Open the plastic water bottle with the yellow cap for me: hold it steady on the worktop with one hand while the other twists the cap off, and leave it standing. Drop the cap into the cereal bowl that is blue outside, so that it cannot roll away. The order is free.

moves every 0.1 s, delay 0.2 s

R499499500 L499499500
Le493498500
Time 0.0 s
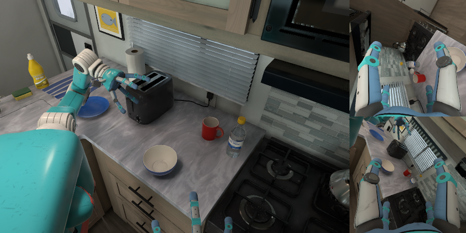C540 R509611301494522597600500506126t500427623i572500623m500572623r428500623e488665233 L465611413584538462447542426126t500573623i573500623m500427623r427500623e388648465

Le485492499
Le479489499
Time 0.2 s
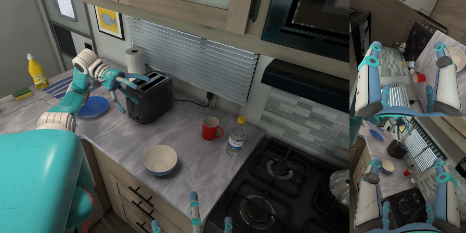C540 R509611301494522597600500506126t500427623i572500623m500572623r428500623e488665233 L465611413584538462447542426126t500573623i573500623m500427623r427500623e388648465

Le480487498
Le481488498
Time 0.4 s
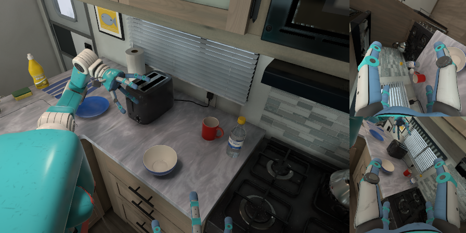C540 R509611301494522597600500506126t500427623i572500623m500572623r428500623e488665233 L465611413584538462447542426126t500573623i573500623m500427623r427500623e385646465

Le480486497
Le482485496
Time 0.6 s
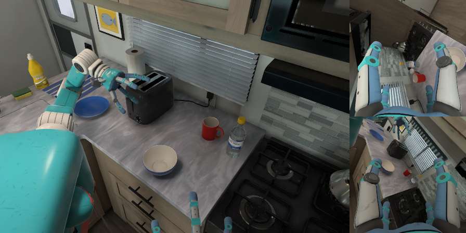C540 R509611301494522597600500506126t500427623i572500623m500572623r428500623e488665233 L465611413584538462447542426126t500573623i573500623m500427623r427500623e380643464

L503500501498500500500e485489497
L515504505493501500500e495496499
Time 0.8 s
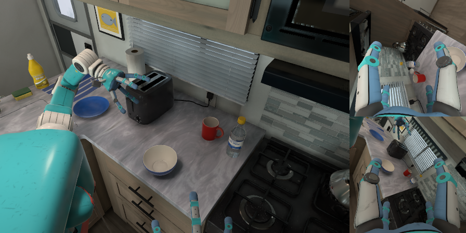C540 R509611301494522597600500506126t500427623i572500623m500572623r428500623e488665233 L465611413584538462447542426126t500573623i573500623m500427623r427500623e376640464

R500499500 L528508508488502500500e502500502
L536513510484503499500e508501502
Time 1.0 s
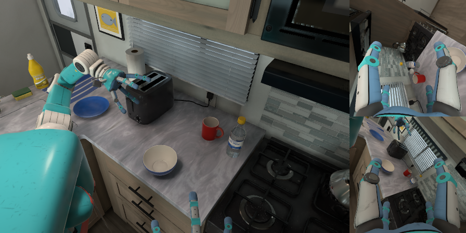C540 R508611301494522597600500506126t500427623i572500623m500572623r428500623e488665233 L467612413584537460447540425126t500573623i573500623m500427623r427500623e373637463

L539518510482503499500e511504503
L540521510481501498500e515506503
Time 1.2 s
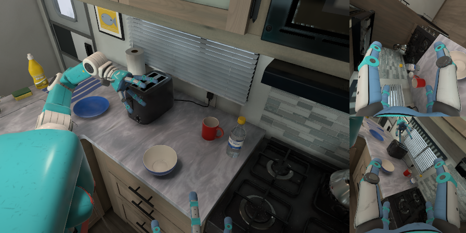C540 R509611301494522597600500506126t500427623i572500623m500572623r428500623e488665233 L474614415583533455445532423126t500573623i573500623m500427623r427500623e374637463

L539523509481500498500e516510504
L536525507481498498500
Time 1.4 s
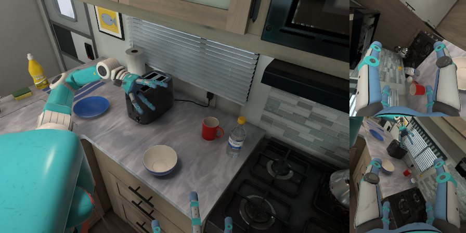C540 R509611301494522597600500506126t500427623i572500623m500572623r428500623e488665233 L483618418582525449444522420126t500573623i573500623m500427623r427500623e376637464

L535525505481496498500
L533524504482495498500
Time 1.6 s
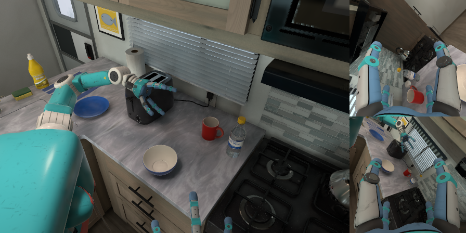C540 R509611301495522597600500506126t500427623i572500623m500572623r428500623e488665233 L489622419583519447444514418126t500573623i573500623m500427623r427500623e380639465

L530523503483493499500
L528522503483491500500
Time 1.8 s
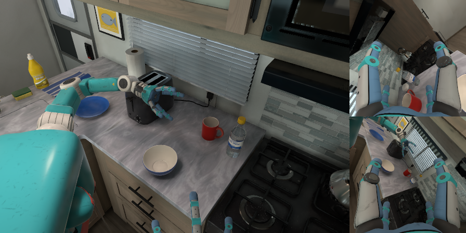C540 R509611301494522597600500506126t500427623i572500623m500572623r428500623e488665233 L499629421585507448448500415126t500573623i573500623m500427623r427500623e384643465

L527520502484490500500
L526518501484489500500
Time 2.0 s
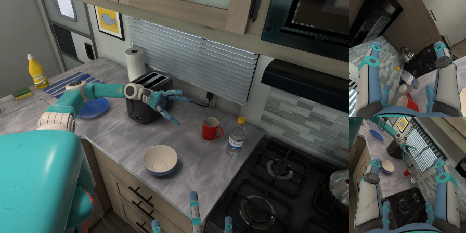C540 R509611301495522597600500506126t500427623i572500623m500572623r428500623e488665233 L506634422588500452452489413126t500573623i573500623m500427623r427500623e389647465

L524516502485488501500e526470506
L522515503486487503500e529476503
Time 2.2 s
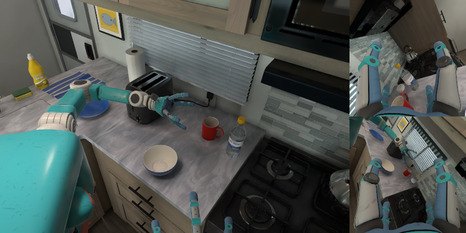C540 R509611301495522597600500506126t500427623i572500623m500572623r428500623e488665233 L512638422591494459459479411126t500573623i573500623m500427623r427500623e393646466

L521515502487486504500e528491501
L521515500488486505500
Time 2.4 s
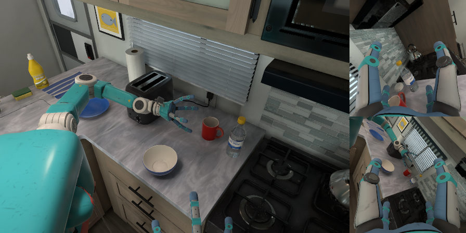C540 R509611301495522597600500506126t500427623i572500623m500572623r428500623e488665233 L517641423594491468467469411126t500573623i573500623m500427623r427500623e399639468

L521514497488487506500
L520513495488487507500
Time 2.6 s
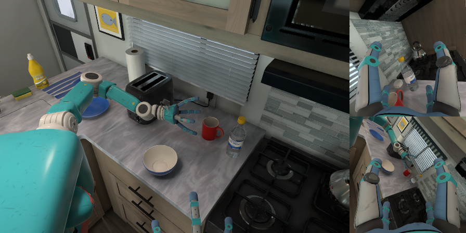C540 R509611301495522597600500506126t500427623i572500623m500572623r428500623e488665233 L522644424597491480478459412126t500573623i573500623m500427623r427500623e405637468

L520512493489487508500
L521511492489486509500
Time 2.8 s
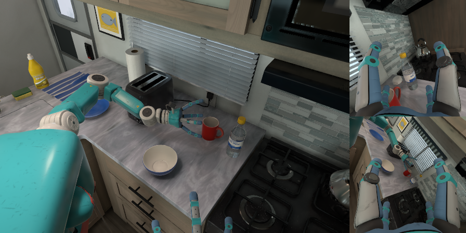C540 R509611301494522597600500506126t500427623i572500623m500572623r428500623e488665233 L527647424599494490488450414126t500573623i573500623m500427623r427500623e412639467

L521509491490486509500
L520508489490487509500
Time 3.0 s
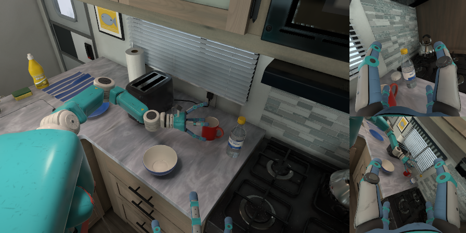C540 R509611301494522597600500506126t500427623i572500623m500572623r428500623e488665233 L532650423600499500500443418126t500573623i573500623m500427623r427500623e419642466

L520507489491486509500
L520506491492486509500
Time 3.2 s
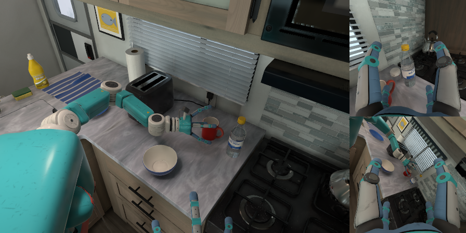C540 R509611301494522597600500506126t500427623i572500623m500572623r428500623e488665233 L536653421599506511512437423126t500573623i573500623m500427623r427500623e427645463

L517504493493487508500
L509501496495493505500
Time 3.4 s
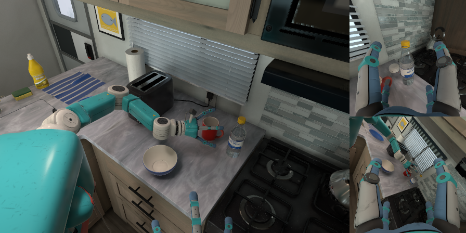C540 R509611301494522597600500506126t500427623i572500623m500572623r428500623e488665233 L541655419597514520524433430126t500573623i573500623m500427623r427500623e435648459

hold
hold
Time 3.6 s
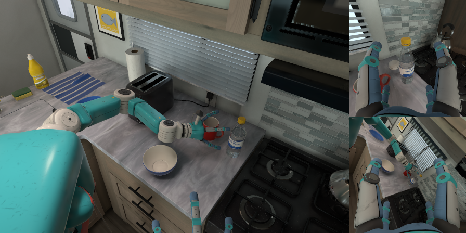C540 R509611301494522597600500506126t500427623i572500623m500572623r428500623e488665233 L545656418594520528534431436126t500573623i573500623m500427623r427500623e442650455

hold
hold
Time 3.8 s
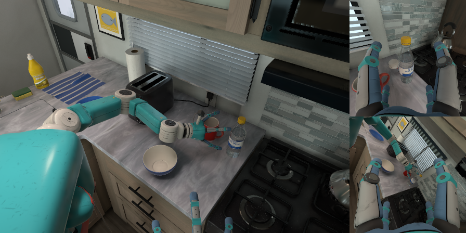C540 R509611301494522597600500506126t500427623i572500623m500572623r428500623e488665233 L545656418594521528535431437126t500573623i573500623m500427623r427500623e444650454

hold
L498498500
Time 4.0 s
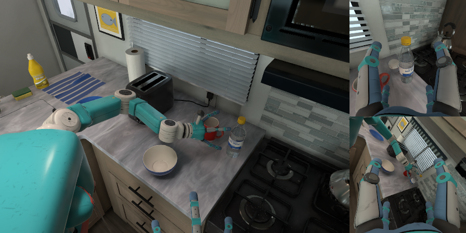C540 R509611301494522597600500506126t500427623i572500623m500572623r428500623e488665233 L545656418594521528534431437126t500573623i573500623m500427623r427500623e444650454

L498497500
hold
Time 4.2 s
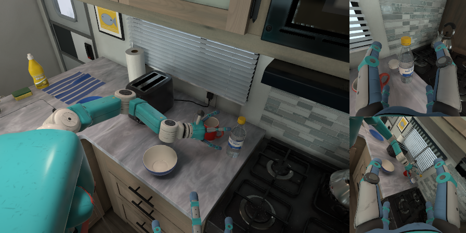C540 R509611301494522597600500506126t500427623i572500623m500572623r428500623e488665233 L545656418594521528534431437126t500573623i573500623m500427623r427500623e444650454

hold
hold
